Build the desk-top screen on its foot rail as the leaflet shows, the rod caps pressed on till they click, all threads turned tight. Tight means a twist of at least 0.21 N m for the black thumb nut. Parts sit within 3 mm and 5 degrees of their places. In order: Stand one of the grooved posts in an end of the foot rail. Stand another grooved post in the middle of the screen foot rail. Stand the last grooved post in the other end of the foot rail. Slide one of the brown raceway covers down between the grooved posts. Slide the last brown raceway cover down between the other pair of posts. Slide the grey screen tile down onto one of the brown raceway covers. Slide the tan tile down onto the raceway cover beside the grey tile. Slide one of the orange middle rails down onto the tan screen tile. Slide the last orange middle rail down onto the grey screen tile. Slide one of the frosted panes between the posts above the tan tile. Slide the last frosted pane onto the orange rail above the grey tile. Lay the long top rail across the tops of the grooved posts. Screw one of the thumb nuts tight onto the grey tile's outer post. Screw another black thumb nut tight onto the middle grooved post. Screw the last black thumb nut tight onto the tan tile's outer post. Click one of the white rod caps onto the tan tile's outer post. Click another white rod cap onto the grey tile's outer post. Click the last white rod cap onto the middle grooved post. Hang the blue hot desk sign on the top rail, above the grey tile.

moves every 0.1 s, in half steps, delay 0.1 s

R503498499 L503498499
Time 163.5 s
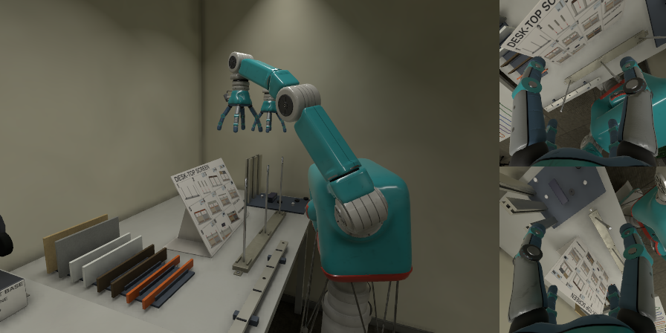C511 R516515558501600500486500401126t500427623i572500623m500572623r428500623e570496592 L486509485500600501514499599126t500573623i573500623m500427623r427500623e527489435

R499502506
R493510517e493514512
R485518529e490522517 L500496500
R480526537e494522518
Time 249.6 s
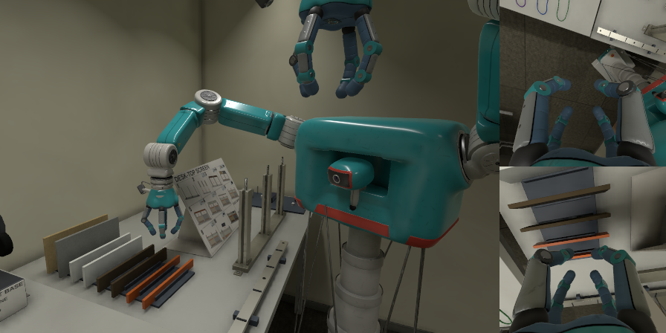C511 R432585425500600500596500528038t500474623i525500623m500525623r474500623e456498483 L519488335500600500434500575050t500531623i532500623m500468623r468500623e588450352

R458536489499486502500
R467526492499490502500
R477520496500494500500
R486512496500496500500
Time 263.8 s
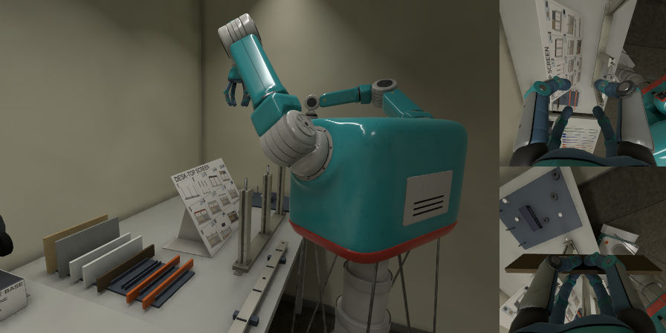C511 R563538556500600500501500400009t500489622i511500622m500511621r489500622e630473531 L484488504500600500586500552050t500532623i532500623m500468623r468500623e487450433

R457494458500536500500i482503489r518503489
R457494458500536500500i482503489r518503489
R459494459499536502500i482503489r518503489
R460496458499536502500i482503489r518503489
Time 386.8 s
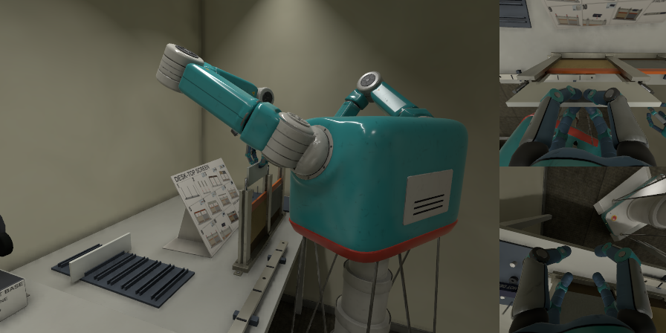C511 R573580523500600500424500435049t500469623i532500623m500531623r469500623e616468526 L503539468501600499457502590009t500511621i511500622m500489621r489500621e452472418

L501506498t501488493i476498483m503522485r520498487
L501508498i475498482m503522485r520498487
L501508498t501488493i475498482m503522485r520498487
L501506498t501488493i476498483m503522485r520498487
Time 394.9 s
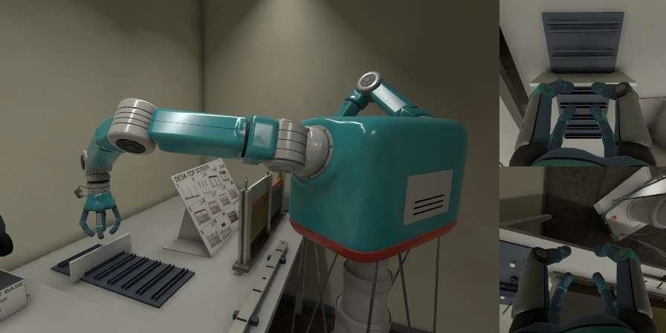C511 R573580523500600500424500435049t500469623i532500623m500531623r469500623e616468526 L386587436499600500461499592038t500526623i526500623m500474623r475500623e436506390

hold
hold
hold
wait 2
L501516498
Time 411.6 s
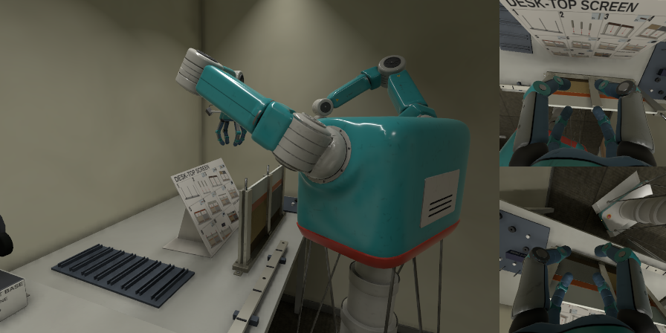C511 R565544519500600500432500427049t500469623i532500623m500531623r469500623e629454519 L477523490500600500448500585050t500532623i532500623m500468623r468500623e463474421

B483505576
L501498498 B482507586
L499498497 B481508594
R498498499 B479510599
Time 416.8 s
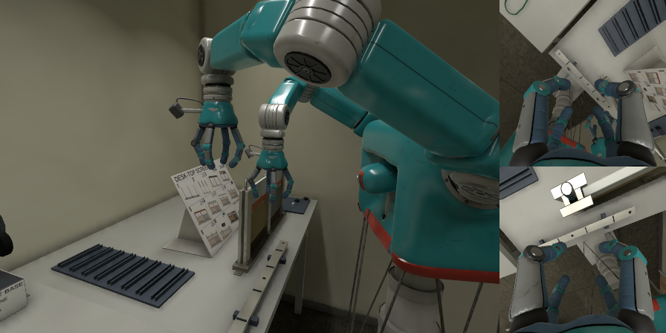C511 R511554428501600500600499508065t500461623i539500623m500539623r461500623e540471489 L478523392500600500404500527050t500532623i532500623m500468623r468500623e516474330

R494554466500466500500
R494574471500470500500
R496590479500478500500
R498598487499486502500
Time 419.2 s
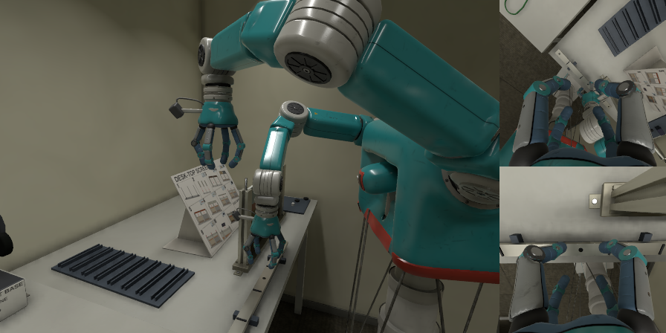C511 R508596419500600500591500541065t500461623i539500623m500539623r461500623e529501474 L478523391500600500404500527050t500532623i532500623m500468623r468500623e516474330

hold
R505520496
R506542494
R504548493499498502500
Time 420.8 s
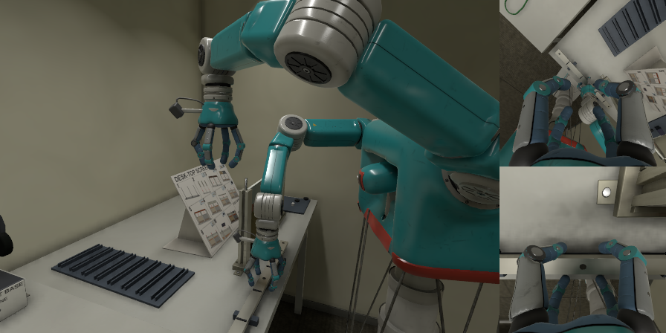C511 R509611417500600500591500542062t500463623i538500623m500538623r462500623e529512470 L478523391500600500404500527050t500532623i532500623m500468623r468500623e516474330

hold
Rt500507497i490500497m500490497r510500497
Rt500518492i475500489m500475489r525500489
Rt500526486i464500479m500465479r536500479
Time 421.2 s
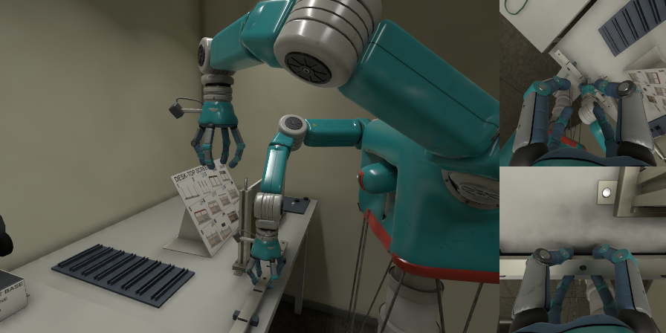C511 R509611417500600500591500542038t500474622i526500622m500526622r474500622e529512470 L478523391500600500404500527050t500532623i532500623m500468623r468500623e516474330

Rt500526486i465500478m500465478r535500478
Ri466500479m500466479r534500479
Rt500524487m500467480
Ri467500480r533500480
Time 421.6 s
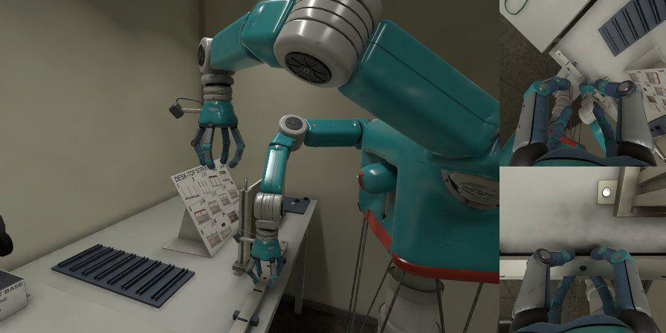C511 R509611417500600500591500542035t500476622i525500622m500524622r475500622e529512470 L478523391500600500404500527050t500532623i532500623m500468623r468500623e516474330

hold
Rt500523488i468500481m500468481
R501494498
R501484498r532500481
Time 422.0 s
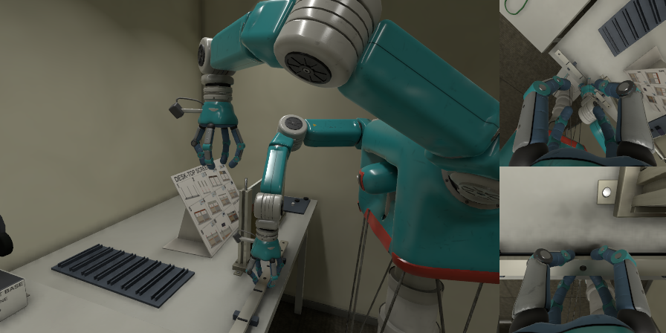C511 R509611417500600500591500542035t500476622i525500622m500524622r475500622e529512470 L478523391500600500404500527050t500532623i532500623m500468623r468500623e516474330

R502470501
R502456504
R503442502
R502424504
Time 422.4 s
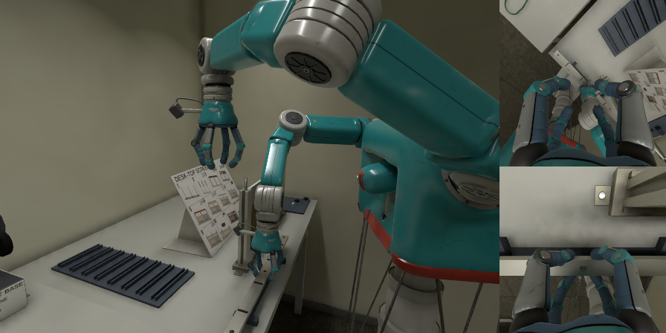C511 R509605417500600499591501542035t500476622i525500622m500524622r475500622e529508472 L478523391500600500404500527050t500532623i532500623m500468623r468500623e516474330

R501406505e509430517
R502398508e512426519
R504396509e515432523
R504396509e516440528
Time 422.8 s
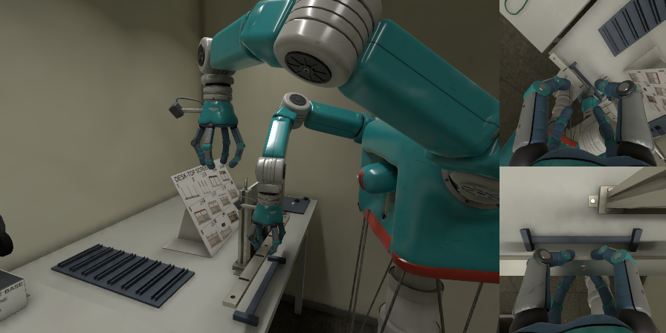C511 R509585419499600499591501542035t500476622i525500622m500524622r475500622e531494476 L478523391500600500404500527050t500532623i532500623m500468623r468500623e516474330

R503396511
R503398523
R505402535
R504412551
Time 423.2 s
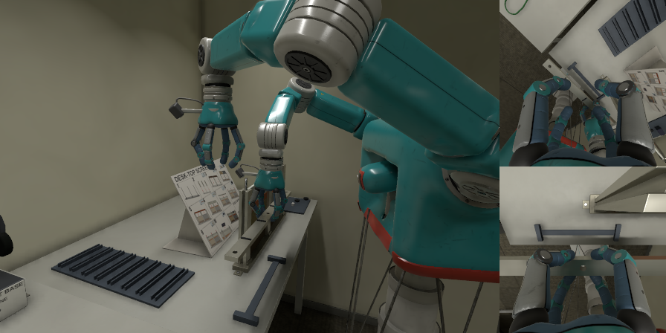C511 R509563423499600499591501542035t500476622i525500622m500524622r475500622e535481483 L478523391500600500404500527050t500532623i532500623m500468623r468500623e516474330

R507422567
R507430574
R507436578
R507446586
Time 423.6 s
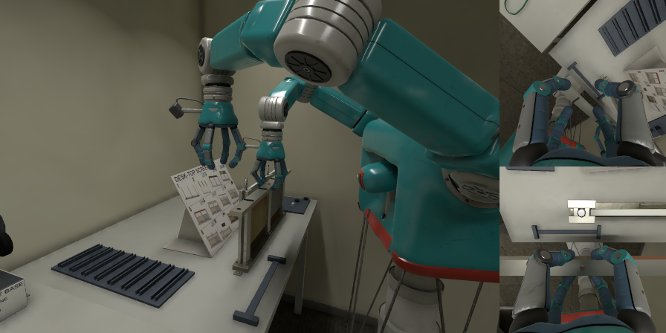C511 R510547438499600499591501542035t500476622i525500622m500524622r475500622e542472497 L478523391500600500404500527050t500532623i532500623m500468623r468500623e516474330

R508456593
R508468597503502499500e549490571
R508476597e550496569
R509480598e551502567
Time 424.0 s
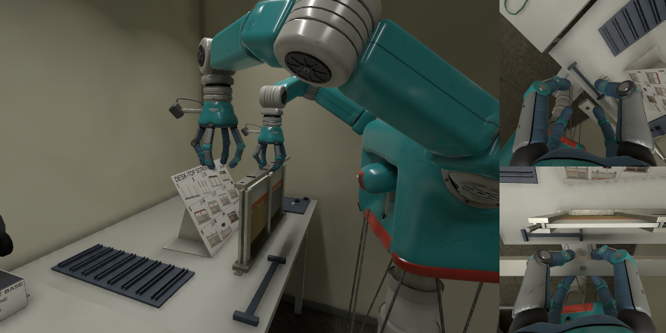C511 R512539459500600500591500541035t500476622i525500622m500524622r475500622e552468514 L478523392500600500404500527050t500532623i532500623m500468623r468500623e516474330

R508482600e554506567
R508482600e552512561
R507482595e552512554
R507486578e544510540
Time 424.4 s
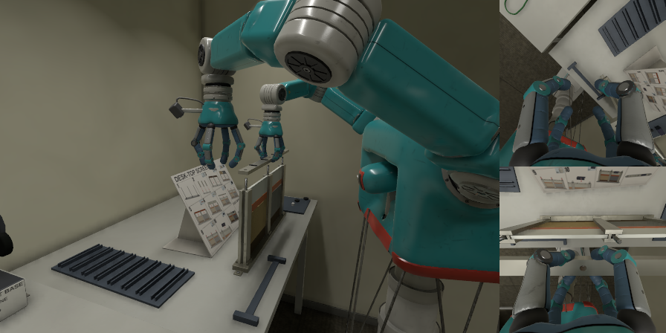C511 R513535481500600500591500541035t500476622i525500622m500524622r475500622e564470529 L478523392500600500404500527050t500532623i532500623m500468623r468500623e516474330

R507488560e532508528
R503488541e525506521
R502490532e516502512
R502492524
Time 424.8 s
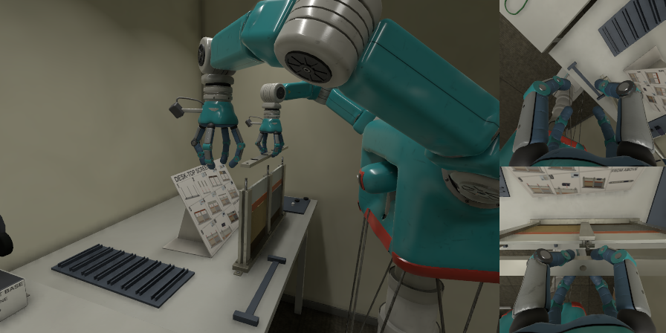C511 R514534493500600500591500541035t500476622i525500622m500524622r475500622e571472536 L478523392500600500404500527050t500532623i532500623m500468623r468500623e516474330

R504492516
R504494509
hold
hold
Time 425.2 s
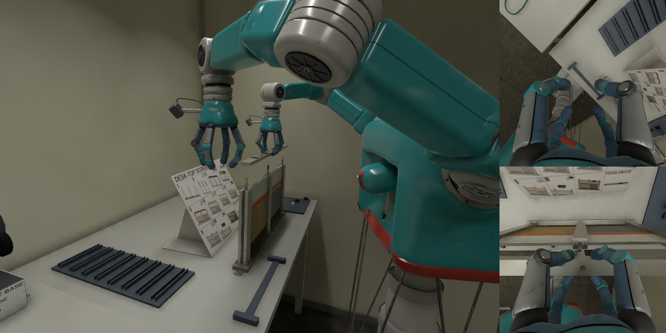C511 R514533496500600500591500541035t500476622i525500622m500524622r475500622e574472537 L478523391500600500404500527050t500532623i532500623m500468623r468500623e516474330

hold
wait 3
R502508497
R500518496t500522489i468499481m500469482r532499481
R499524495499500502500
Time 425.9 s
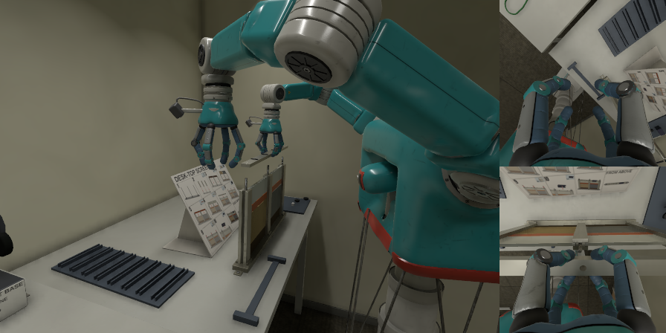C511 R514535496500600500591500541035t500476622i525500622m500524622r475500622e573472537 L478523391500600500404500527050t500532623i532500623m500468623r468500623e516474330

R499526495
R500522496
R500514496
R499510497
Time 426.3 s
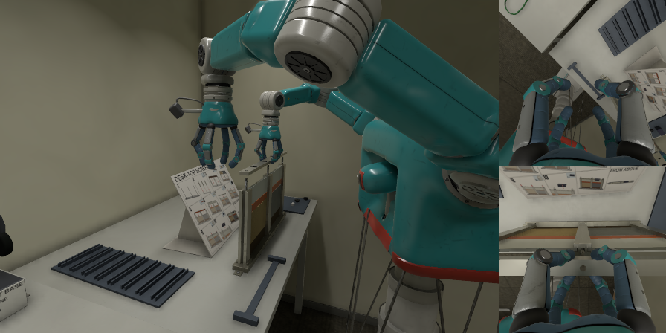C511 R513541495499600500591501541035t500476622i525500622m500524622r475500622e571475537 L478523391500600500404500527050t500532623i532500623m500468623r468500623e516474330

R501506498
hold
hold
L503496499
hold
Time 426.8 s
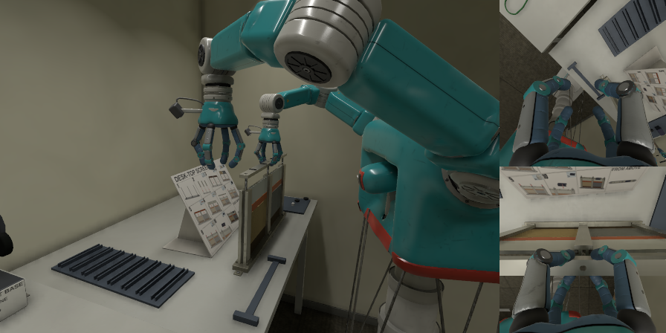C511 R513542495499600500591501541035t500476622i525500622m500524622r475500622e571475537 L478523391500600500404500527050t500532623i532500623m500468623r468500623e516474330

hold
hold
hold
hold
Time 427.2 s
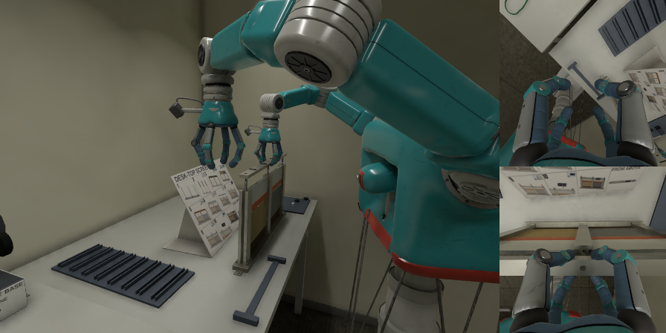C511 R513542495499600500591501541035t500476622i525500622m500524622r475500622e571475537 L478523391500600500404500527050t500532623i532500623m500468623r468500623e516474330

R500498500498500499500
hold
R503500499
R503504499499498502500
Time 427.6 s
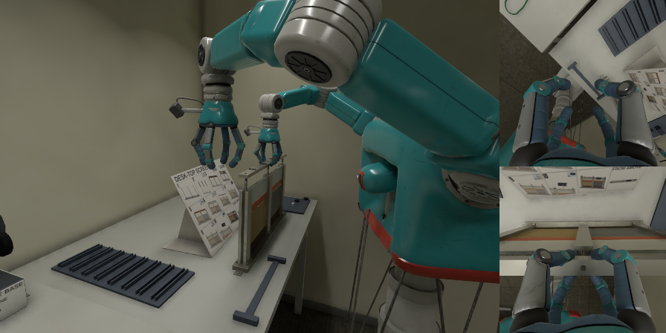C511 R513543495500600499591501541035t500476622i525500622m500524622r475500622e571475537 L478523392500600500404500527050t500532623i532500623m500468623r468500623e516474330

R503508499
R502508501500500500500
R502508501i468499481m499469482r532499481
R503506499i468499481m499469482r532499481
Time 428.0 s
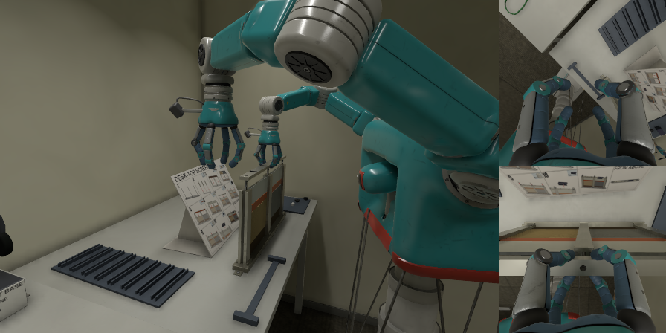C511 R513545495499600499591501542035t500476622i525500622m500524622r475500622e571476538 L478523392500600500404500527050t500532623i532500623m500468623r468500623e516474330

R503504499i468499481m499469482r532499480
Ri468499481m499469482r532499480
Ri468499481m499469482r532499481
Ri468499481m499469482r532499481
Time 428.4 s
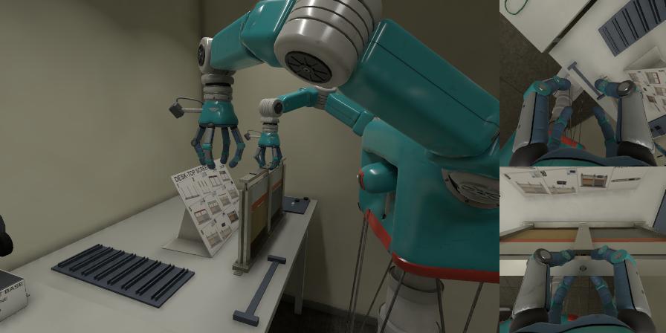C511 R513546495499600499591501541035t500476622i525500622m500524622r475500622e570477538 L478523392500600500404500527050t500532623i532500623m500468623r468500623e516474330

Ri468499481r532499480
Ri468499481r532499480
Ri468499481r532499480
Ri468499481m499469481r532499480
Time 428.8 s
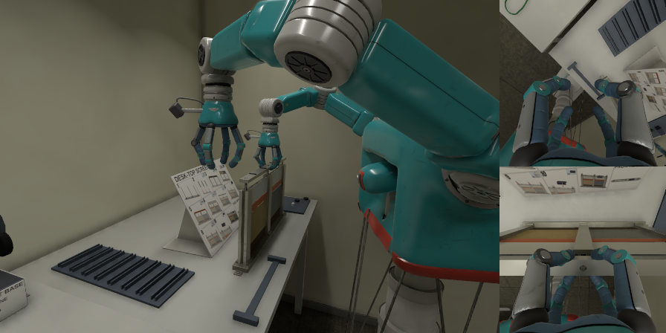C511 R513546495499600499591501541035t500476622i525500622m500524622r475500622e570477538 L478523392500600500404500527050t500532623i532500623m500468623r468500623e516474330

Ri468499481m499469481r532499480
Ri468499481m499469481r532499480
Ri468499481m499469481r532499480
Ri468499481m499469482r532499480
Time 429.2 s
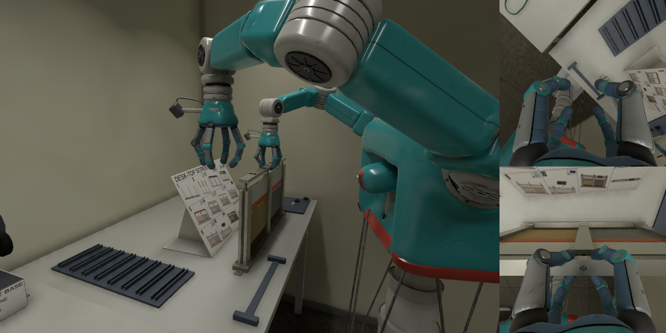C511 R513546495499600499591501541035t500476622i525500622m500524622r475500622e570477538 L478523392500600500404500527050t500532623i532500623m500468623r468500623e516474330

R503498499i468499481m499469482r532499480
R504502498502500501500i468498481m499469481r532499480
R504506498i468498481m499469481r532499480
R503506499i468498481m499469482r532498480
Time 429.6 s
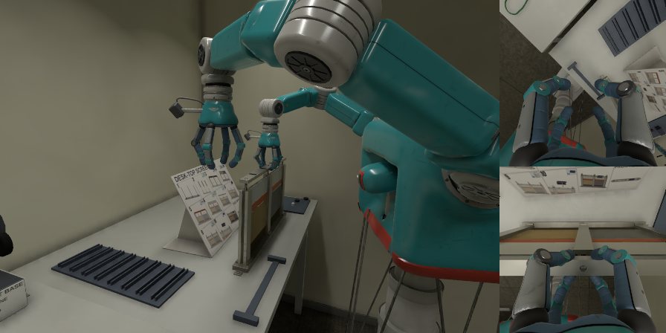C511 R513547495499600499591501541035t500476622i525500622m500524622r475500622e570477538 L478523392500600500404500527050t500532623i532500623m500468623r468500623e516474330

R503508499i468498481m499469482r532498480
R503508499i468498481m499468482r532498480
R503508499i468498481m499469481r532498480
R500506500i468498481m499469481r532498480
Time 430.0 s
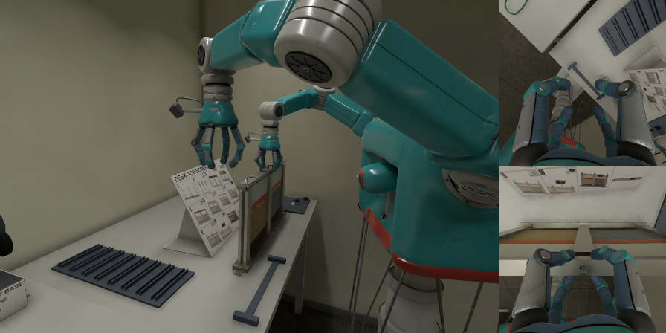C511 R513549495499600500591501542035t500476622i525500622m500524622r475500622e569478538 L478523392500600500404500527050t500532623i532500623m500468623r468500623e516474330

R500506500i468498481m499469482r532498480
R503506499i468498481m499469482r532498480
R503508499i468498481m499469482r532498480
R503508499i468498481m499469482r532498480
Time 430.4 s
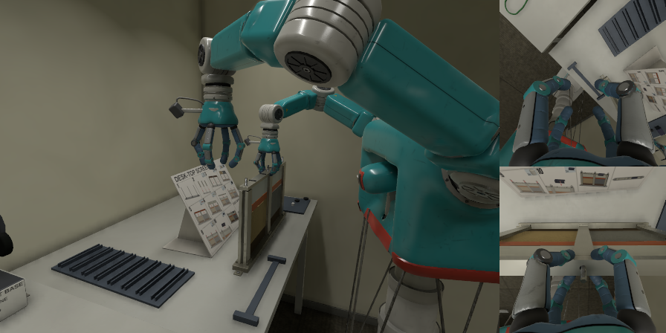C511 R513552495499600500591501542035t500476622i525500622m500524621r475500622e569479538 L478523392500600500404500527050t500532623i532500623m500468623r468500623e516474330

R503496499i468498480m499469482r533498480
Ri467498480m499469483r533498480
R500496500i467498480m499469482r533498480
Ri467498480m499468482r533498480
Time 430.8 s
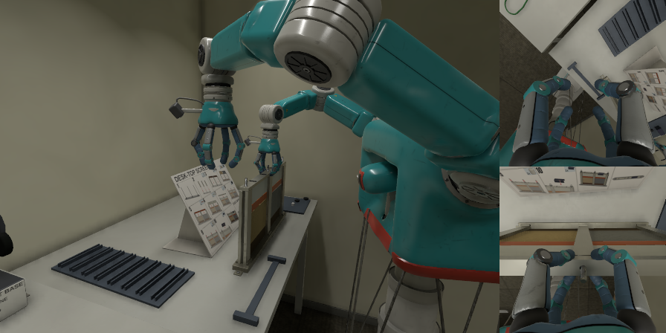C511 R513552495499600500591501542035t500475622i525500622m500524621r475500621e569479538 L478523392500600500404500527050t500532623i532500623m500468623r468500623e516474330

Ri467498480m499468481r533498480
Ri467498480m499468482r533498480
Ri468498480m499469481r532498480
Ri468498480m499469482r532498480
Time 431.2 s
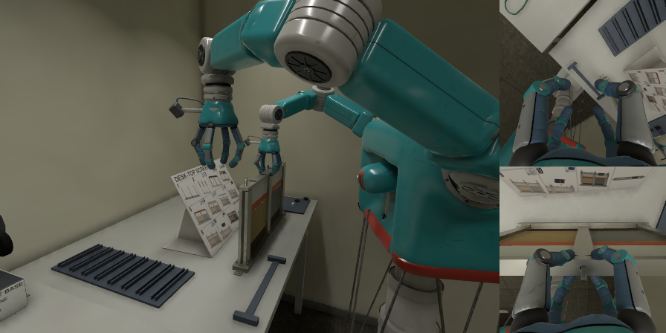C511 R513552495499600500591501542035t500476622i525500622m500524621r475500621e569479538 L478523392500600500404500527050t500532623i532500623m500468623r468500623e516474330

Ri468498480m499469482r532498480
Ri468498480m499469482r532498480
Ri468498480m499469482r532498480
Ri468498480m499469482r532498480
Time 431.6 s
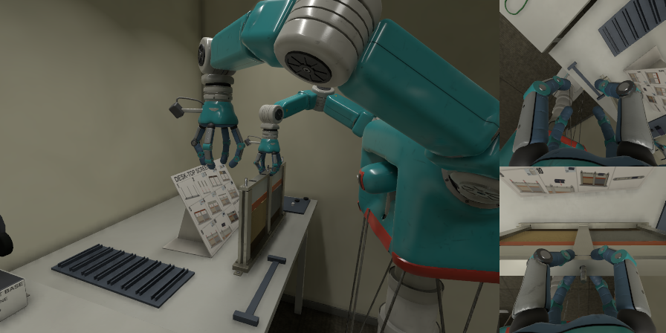C511 R513552495499600500591501541035t500476622i525500622m500524621r475500621e569479538 L478523392500600500404500527050t500532623i532500623m500468623r468500623e516474330

Ri468498480m499469482r532498480
Rt500516493i476498488m499477489r524498488
Rt500505499i492499498m500493498r508499498
Rt500499500i501500500m500501500r499500500
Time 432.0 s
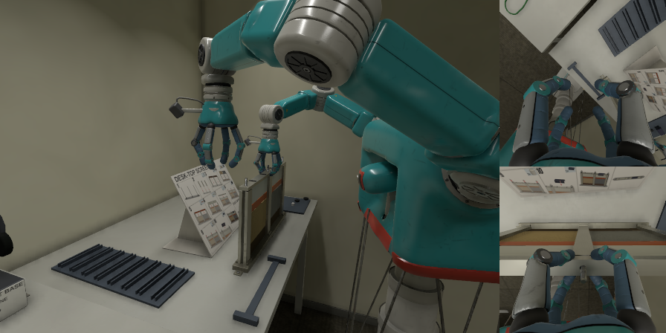C511 R513552495499600500591501541036t500475622i525500622m500524621r475500621e569479538 L478523392500600500404500527050t500532623i532500623m500468623r468500623e516474330

Rt500498500i502500500m500502500r498500500
Rt500497499i502500499m500502499r498500499
Rt500496500i504500500m500504500r497500500
Rt500493500i507500500m500508500r493500500
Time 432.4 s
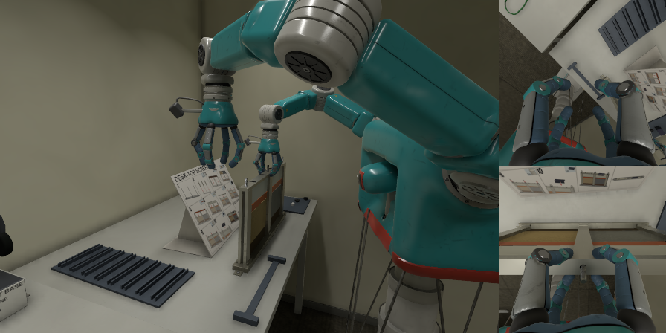C511 R513552495499600500591501541042t500472622i528500622m500528622r472500622e569479538 L478523392500600500404500527050t500532623i532500623m500468623r468500623e516474330

Rt500493501i508500501m500508501r492500501
Rt500495501i505500501m500505501r494500501
hold
hold
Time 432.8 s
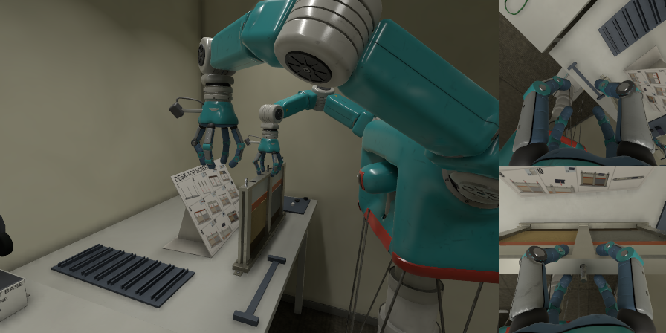C511 R513552495499600500591501542057t500465623i535500623m500535623r465500623e569479538 L478523391500600500404500527050t500532623i532500623m500468623r468500623e516474330

hold
R503474499t500505500i495500500m500495500r505500500
R503450502
R504436521500496500500t500505500i495500500r505500500
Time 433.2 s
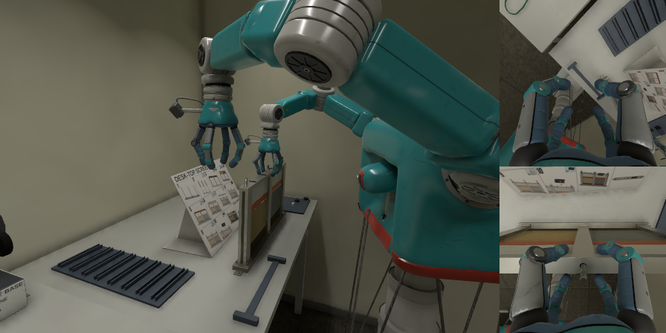C511 R513550495499600499591501541056t500465623i535500623m500535623r465500623e569478538 L478523392500600500404500527050t500532623i532500623m500468623r468500623e516474330

R507434544500492500500t500505500i495500500m500495500r505500500
R509456571500490500500t500504499i494500499m500495499r506500499
R513484591501486498500t500513495i481500493m500482493r518500493
R514498601501484498500t500504499i495500499m500496499r504500499
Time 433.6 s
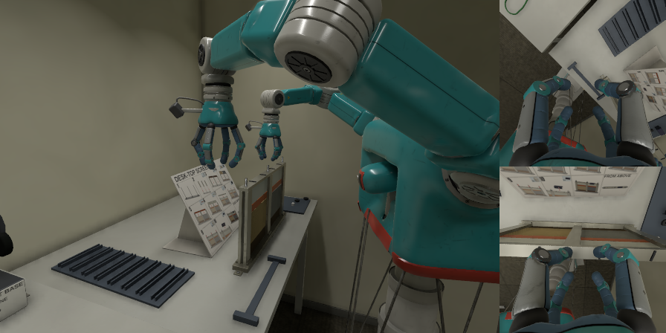C511 R514538504499600499589501546043t500472623i529500623m500529623r471500623e577477541 L478523391500600500404500527050t500532623i532500623m500468623r468500623e516474330

R519500602502482501500t500498501i503500501m500503501r497500501e550514525
R524500600502482501500m500508504r492500504e552512522
R528498598500484500500i506500502e549514520
R531498597500484500500
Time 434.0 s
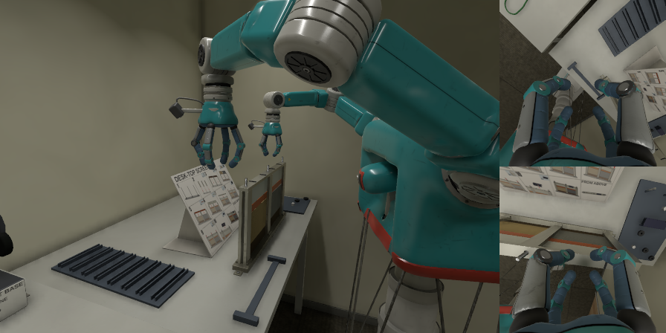C511 R518538526499600500582501557038t500474623i525500622m500526622r475500622e588480547 L478523391500600500404500527050t500532623i532500623m500468623r468500623e516474330

R535500598502482501500r499500500
R539500595503482499500
R541502592501482498500
R542514585500484500500
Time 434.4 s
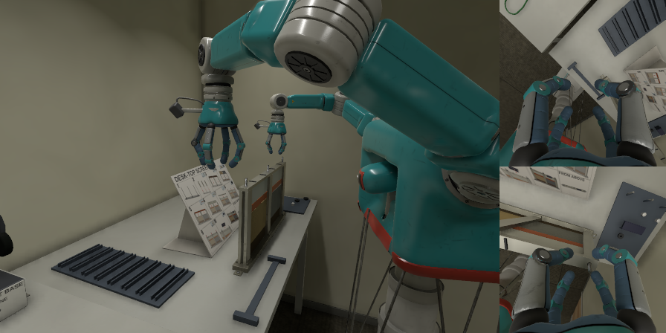C511 R525539548499600500574501567041t500473623i527500623m500527623r473500623e598484551 L478523392500600500404500527050t500532623i532500623m500468623r468500623e516474330

R544532579500484500500
R539554567503486499500
R536572556502488501500
R535578551500490500500
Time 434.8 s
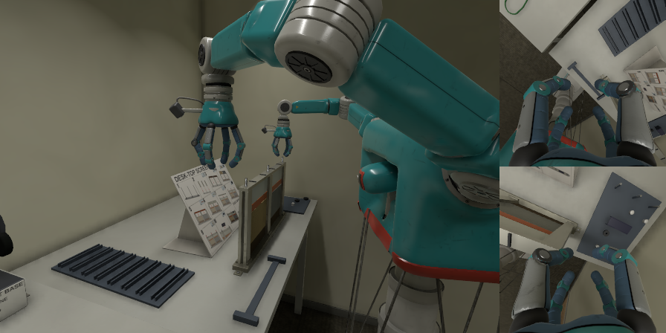C511 R534546565500600500565500576041t500473623i527500623m500527623r472500623e606488553 L478523392500600500404500527050t500532623i532500623m500468623r468500623e516474330

R538578550500490500500
R539578548500490500500
R540578549500490500500
R540578549502490501500
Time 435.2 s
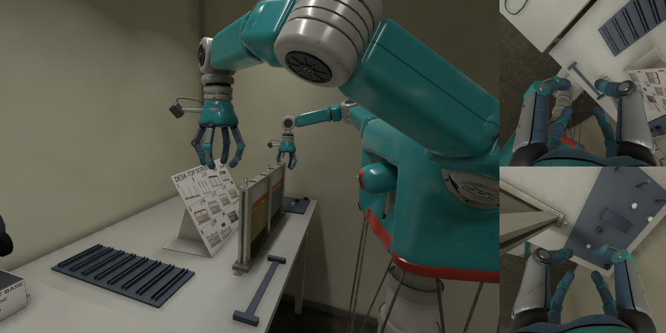C511 R542564577500600500559500581041t500473623i527500623m500527623r472500623e609491554 L478523391500600500404500527050t500532623i532500623m500468623r468500623e516474330

R541578548502490501500
R543576546500488500500
R545574545500488500500e479514504
R543570542502490501500
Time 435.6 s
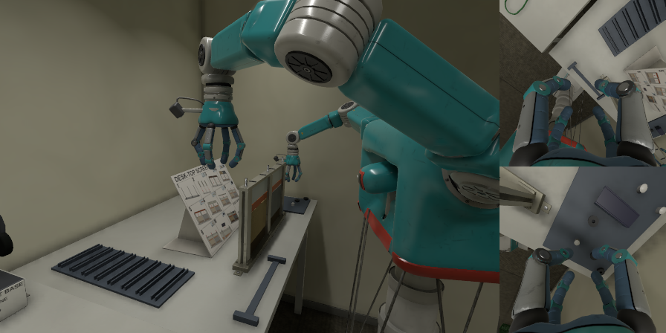C511 R552582587500600500552500585041t500473623i527500623m500527623r472500623e607495555 L478523391500600500404500527050t500532623i532500623m500468623r468500623e516474330

R537560536502492501500
R534550529500494500500
R525538521500496500500
R517526515500496500500
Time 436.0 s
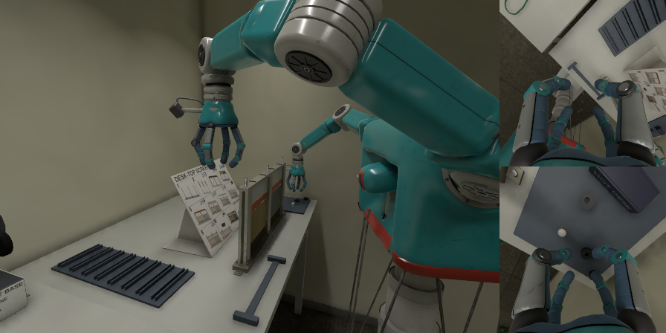C511 R560596596500600500547500588041t500473623i527500623m500527623r472500623e603499556 L478523392500600500404500527050t500532623i532500623m500468623r468500623e516474330

R512518512
R508508507
hold
hold
